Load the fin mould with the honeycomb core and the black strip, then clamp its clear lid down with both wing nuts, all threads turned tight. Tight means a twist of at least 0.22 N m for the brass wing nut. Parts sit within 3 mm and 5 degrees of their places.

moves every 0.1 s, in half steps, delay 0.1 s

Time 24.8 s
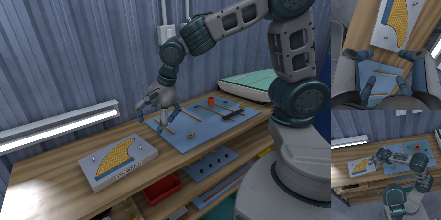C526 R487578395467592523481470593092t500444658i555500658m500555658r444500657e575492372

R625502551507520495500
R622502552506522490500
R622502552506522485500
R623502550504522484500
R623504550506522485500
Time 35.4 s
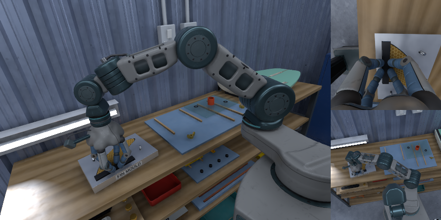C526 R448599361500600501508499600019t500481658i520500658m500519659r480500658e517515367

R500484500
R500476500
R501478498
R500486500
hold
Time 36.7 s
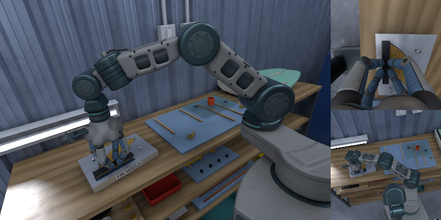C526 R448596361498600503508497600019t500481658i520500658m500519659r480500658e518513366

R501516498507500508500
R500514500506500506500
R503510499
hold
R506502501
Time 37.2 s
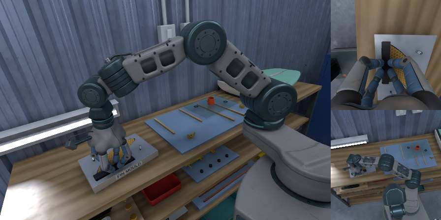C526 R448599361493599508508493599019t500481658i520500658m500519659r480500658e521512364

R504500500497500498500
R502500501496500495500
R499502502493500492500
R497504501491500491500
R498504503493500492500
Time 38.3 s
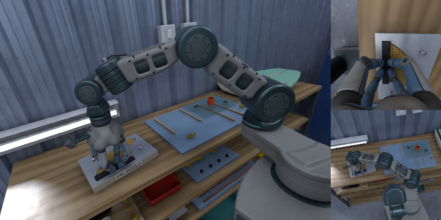C526 R448599361500600500508500600019t500481658i520500658m500519659r480500658e517514367

R498478499
R500476500
R500486500
hold
hold
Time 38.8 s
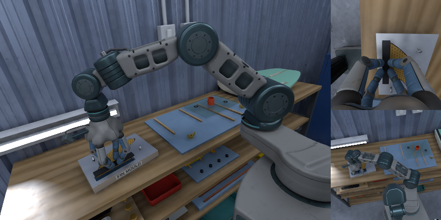C526 R448595361501600501508499600019t500481658i520500658m500519659r480500658e517513367

hold
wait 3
R499502497504500505500
R497504496508500511500e516500488
R498510495509500512500
R501514498509500509500
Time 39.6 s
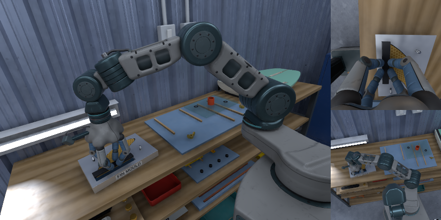C526 R448596361495600505508495600019t500481658i520500658m500519659r480500658e520513365

R501516498506498506500
R503510499
R504506500
R504502500
R503500499497500498500
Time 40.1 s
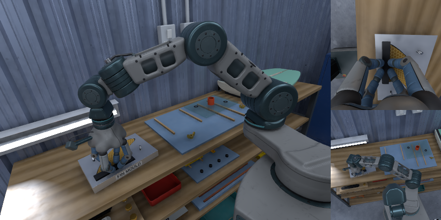C526 R448599361493599508508493599019t500481658i520500658m500519659r480500658e521512364

R502500501496500495500
R499502502495500493500
R497504501493500492500
R497506501493500492500
R499504502495500493500
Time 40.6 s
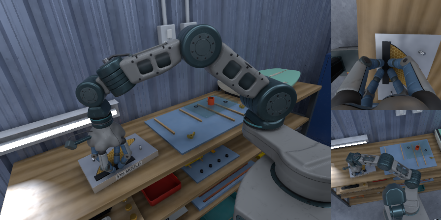C526 R448600361498600503508497600019t500481658i520500658m500519659r480500658e519514366

R499502502496500495500
hold
hold
Ri479500490r519500490
Rt500508495i487500493m500487492r512500493
Rt500496498i501500497m500502497r498500497
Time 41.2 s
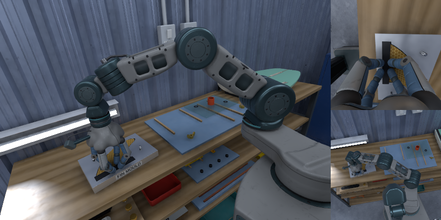C526 R448600361501600500508500600019t500481658i520500658m500519659r480500658e517515367

Rt500488499i511500499m500512499r489500499
Rt500486500i513500500m500514500r487500500
Rt500489501i512500501r488500501
Rt500496501i506500501m500506501r494500501
Ri502500500m500501500r498500500
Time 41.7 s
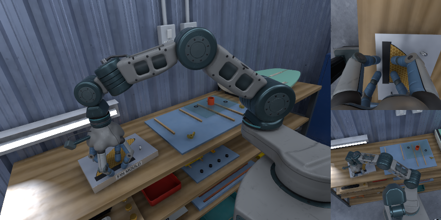C526 R448600361501600501508499600046t500467657i532500657m500532658r468500657e517515367

hold
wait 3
R500480500t500500499
R505456503501502503500
R527430522503506515500
R552416547506510526500
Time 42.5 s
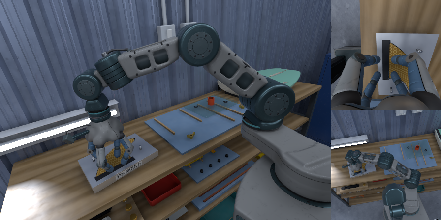C526 R449594362499600501509499600046t500467657i533500657m500533658r467500657e518513367

R578422570510514531500
R590444582513514530500t500500501
R597470588516514525500
R602486593516516520500
R602494596516516516500
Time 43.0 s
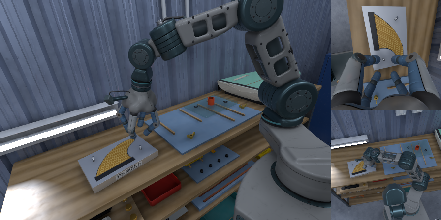C526 R471579383473595514522492597046t500467658i533500657m500533658r467500657e553497372

R602496596517516514500e607484497
R601498595516514509500
R602498593512514502500
R598500596507516495500
R598502596506516490500
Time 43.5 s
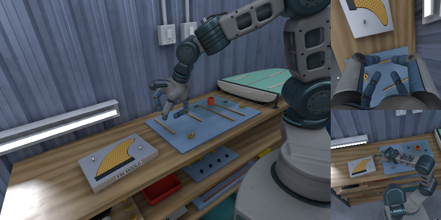C526 R501578412469590531538482591046t500467658i533500657m500533658r467500657e584492372

R598502596507516488500
R598502596507516488500
R600502597507516488500
R600502597507516488500
R598502596509516489500
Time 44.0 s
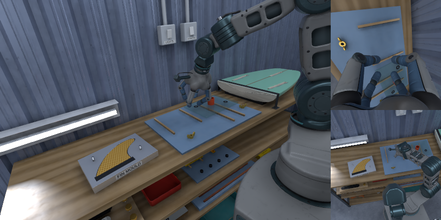C526 R525578436482590539547473584046t500467658i533500657m500533658r467500657e591491373

R596504595508516490500
R594508591505516496500
R586512584502512501500
R565512564503508504500
R542508539502506501500e512510511
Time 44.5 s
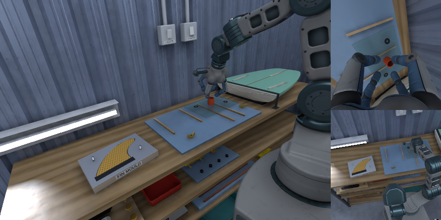C526 R551581461491589544557468576046t500467658i533500657m500533658r467500657e595493379

R518502517502504501500
hold
hold
hold
R500500500
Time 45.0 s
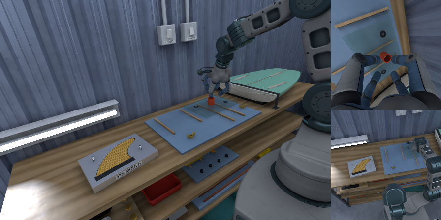C526 R554581463492589545558468575046t500467658i533500657m500533658r467500657e596494380

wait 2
R498510512t500496500i503500500m500504500r496500501
R495524525
R492540535498500499500i503500500r497500500
R493548537
R494546527
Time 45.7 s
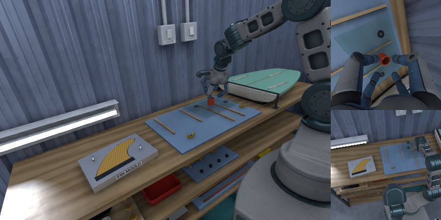C526 R553586468492589545558468575053t500464658i536500658m500536658r464500658e593496385

R499540511
R500532500
R501526498
R501516498
hold
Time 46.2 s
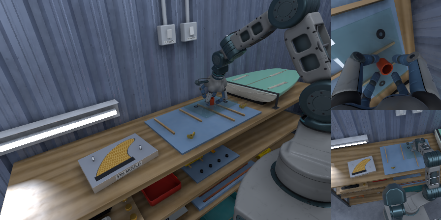C526 R552596472492589545558468575054t500463658i536500658m500536658r464500657e589499391

hold
hold
Rt500499500
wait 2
Rt500512500i488500500m500488500r511500500
hold
Rt500512500i488500500m500487500r512500500
Rt500503500i494500500m500494500r510500500
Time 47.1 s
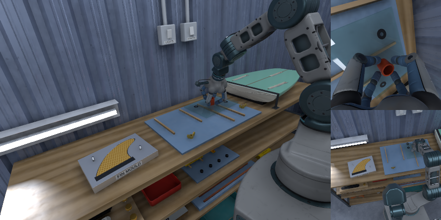C526 R552597471492589544558468575038t500472658i529500658m500529658r470500657e589499391

Rt500504499i495500498m500495498r503500499
Rt500510495i486500493m500486493r512500494
Rt500515492i477500488m500478488r520500489
Rt500512494i481500491m500481491r517500492
Rt500513494i480500490m500480490r518500491
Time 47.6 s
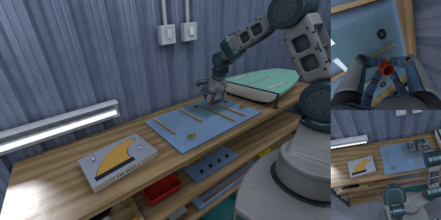C526 R552597471492589544558468575032t500475657i526500658m500526658r475500657e589499391

Rt500514494i478500489m500478489r520500490
Rt500511496i482500492m500482492r516500493
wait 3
R498484499
R495468497
R483444486t500512495i482500491m500481491r517500492
R465430469500498500500t500514494i479500490m500479490r520500491
